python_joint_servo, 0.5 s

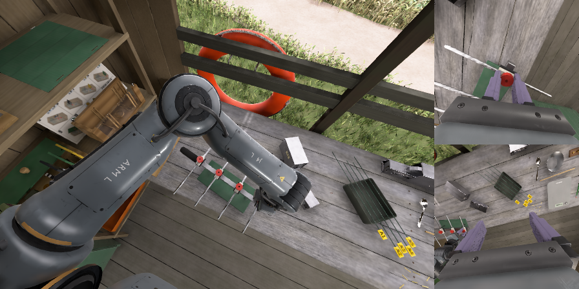R joints 137 12 130 63 69 62 26, 538 -525 488, 1 1 -100, -10 -100 -1, 94. L joints 99 -13 -122 93 -55 7 -69, 362 -95 124, 0 0 -100, -99 -10 0, 27. Torso joints 586. Base. Camera 217 25 798, 40 18 -90, 40 -91 0
right.servo_j([2.384, 0.211, 2.271, 1.091, 1.200, 1.077, 0.458])
right.gripper.move(0.094)
left.servo_j([1.734, -0.223, -2.134, 1.620, -0.968, 0.129, -1.200])
left.gripper.move(0.027)
torso.move(0.586)
base.move(0.000, 0.000, 0.000)

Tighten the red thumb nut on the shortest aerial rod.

right.servo_j([2.380, 0.209, 2.268, 1.093, 1.201, 1.071, 0.457])
left.servo_j([1.731, -0.218, -2.133, 1.618, -0.967, 0.126, -2.307])
left.gripper.move(0.016)
torso.move(0.588)
